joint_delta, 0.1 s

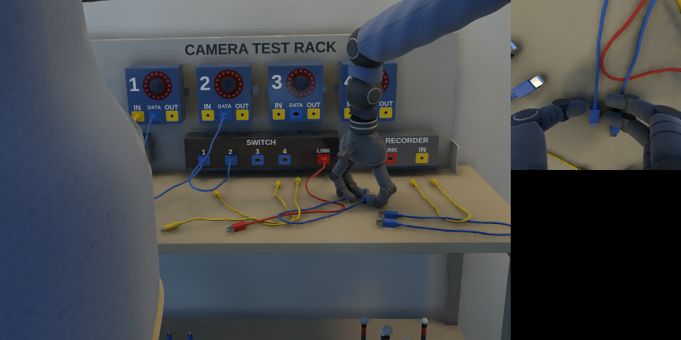R joints 87 64 -109 88 -63 -7 76, 769 -601 804, 13 -5 -99, 78 62 7, 26, tips 0 -25 158, 15 23 160, -15 23 160. Torso joints 747. Camera -501 -284 1294, 95 -5 -30, -6 -100 -3

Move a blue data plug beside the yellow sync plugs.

R500500500499500499499500t500500500i500500500m500500500
